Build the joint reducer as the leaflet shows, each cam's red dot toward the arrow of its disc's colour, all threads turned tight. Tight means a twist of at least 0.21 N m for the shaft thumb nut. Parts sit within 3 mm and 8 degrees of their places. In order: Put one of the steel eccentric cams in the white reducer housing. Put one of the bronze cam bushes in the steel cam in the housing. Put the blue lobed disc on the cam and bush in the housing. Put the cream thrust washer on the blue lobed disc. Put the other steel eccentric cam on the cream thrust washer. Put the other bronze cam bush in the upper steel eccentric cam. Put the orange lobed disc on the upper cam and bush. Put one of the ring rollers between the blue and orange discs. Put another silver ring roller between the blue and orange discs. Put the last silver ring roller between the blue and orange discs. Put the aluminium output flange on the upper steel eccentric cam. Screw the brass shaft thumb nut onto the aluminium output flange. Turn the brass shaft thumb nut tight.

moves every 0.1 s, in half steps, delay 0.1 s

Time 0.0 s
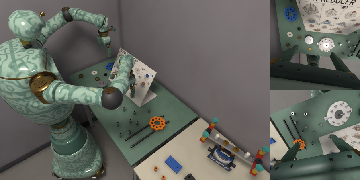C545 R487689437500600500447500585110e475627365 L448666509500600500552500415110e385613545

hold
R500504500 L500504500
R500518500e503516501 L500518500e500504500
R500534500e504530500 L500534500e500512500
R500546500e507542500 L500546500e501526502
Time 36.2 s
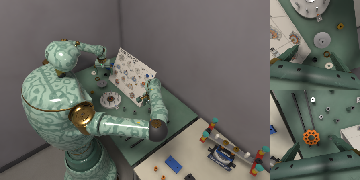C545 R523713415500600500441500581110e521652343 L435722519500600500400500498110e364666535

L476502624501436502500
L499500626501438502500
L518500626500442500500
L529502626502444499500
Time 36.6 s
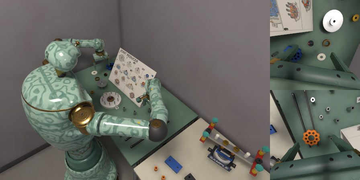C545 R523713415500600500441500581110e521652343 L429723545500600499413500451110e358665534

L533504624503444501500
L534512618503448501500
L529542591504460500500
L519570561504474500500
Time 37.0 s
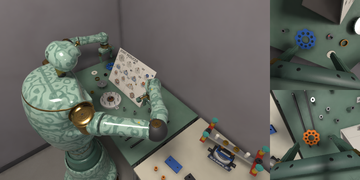C545 R523713416500600500441500581110e521652343 L436724572500600498440498420110e373667536

L509566530504486500500
L504548510
L503530501
L502516499
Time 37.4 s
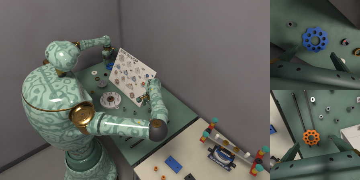C545 R523713416500600500441500581110e521652343 L438737580500600500451500413110e383672534

L502506499
hold
hold
hold
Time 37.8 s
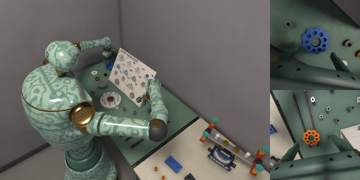C545 R523713416500600500441500581110e521652343 L438740580500600500451500413110e383674534

hold
L500512500
L500526500
L500540500
L499544503
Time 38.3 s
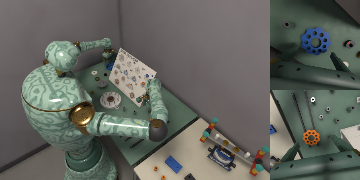C545 R523713415500600500441500581110e521652343 L438743580500600500450500413110e384675534

L501534502500500500500
L500522500
L499510498
hold
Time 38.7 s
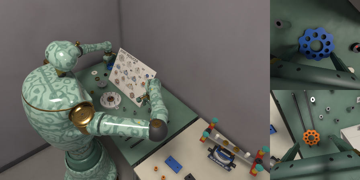C545 R523713416500600500441500581110e521652343 L439750581500600500451500413110e387679532

hold
hold
L500500500500500500460
L500500500500500500460
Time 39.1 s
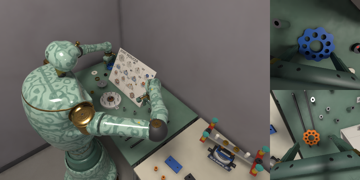C545 R523713416500600500441500581110e521652343 L438751581500600500450500413108e387679532

L500498500500500500460
L500498500500500500490
L499484498500500500490
L497460495500500500490
L487438475e450462515
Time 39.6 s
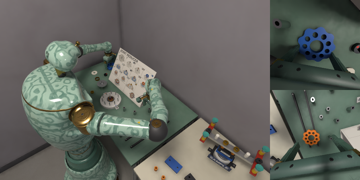C545 R523713416500600500441500581110e521652343 L439750581500600500450500413099e387678533

L471424443500502500500
L457434413
L448456398496502500500
L445472390496502500500
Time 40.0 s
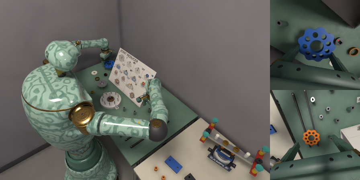C545 R523713415500600500441500581110e521652343 L433736570500600502450502414099e370670535

L446478383
L452480382497502502500
L459480379
L475480377497502499500
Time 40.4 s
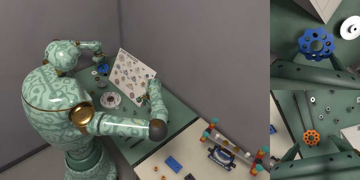C545 R523713416500600500441500581110e520652343 L422730546500600501449501414099e351666533

L491478376497502499500
L508478374497504502500
L525480378
L542480382498502501500e582504522
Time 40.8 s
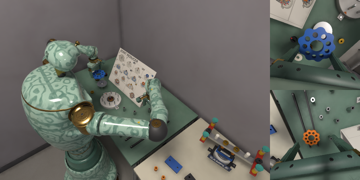C545 R523713415500600500441500581110e521652343 L420726519500600501447501415099e349664532

L555478388e610500521
L564480391497502499500e631496512
L570480393497504499500e640494502
L572484396
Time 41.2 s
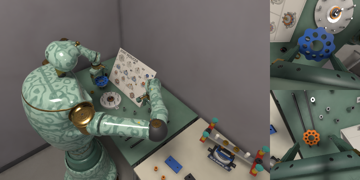C545 R523713416500600500441500581110e521652343 L431722495500600500446500416099e371665536

L573492395
L559522413
L537562446499502498500
L516578476
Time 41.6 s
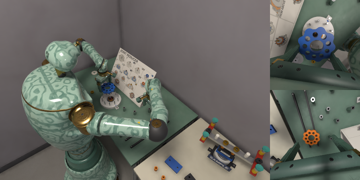C545 R523713415500600500441500581110e521652343 L445722474499600500445500416099e400664531

L505564492
L501536497
L499514498
L499502498
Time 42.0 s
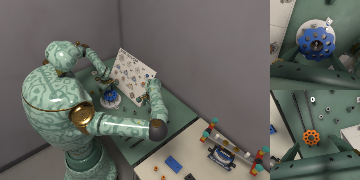C545 R523713416500600500441500581110e521652343 L447735471500600500444500417099e403674529

hold
hold
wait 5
L499516498507500496500
L499530498514500491500
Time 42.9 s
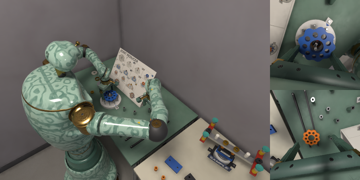C545 R523713415500600500441500581110e521652343 L447736471500600500445500417099e403675529

L497528499515500490500
L497516499511500491500
L500508500
L501506502502500499500
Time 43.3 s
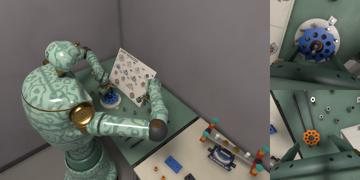C545 R523713415500600500441500581110e521652343 L447741471507599510445512417099e405678527

L502504503e497510499
L502500503
L501500502495500503500
L501502502490500506500
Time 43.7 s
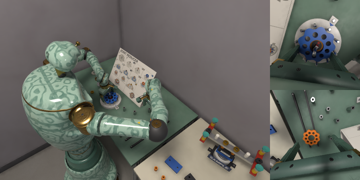C545 R523713415500600500441500581110e521652343 L447742472506599509445511417099e405679527

L500504500486500509500
L500506500488500507500
L499510498493500504500
L496510498
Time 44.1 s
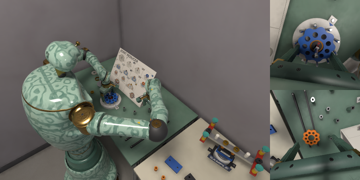C545 R523713416500600500441500581110e521652343 L447743472500600500444500417099e402680527

L496506498
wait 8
L500498500
L500496500
hold
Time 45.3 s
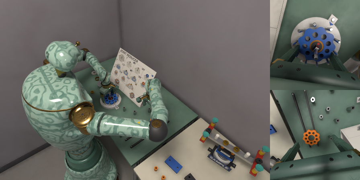C545 R523713415500600500441500581110e521652343 L447745471500600500444500417099e402681527

L500500500
hold
hold
hold
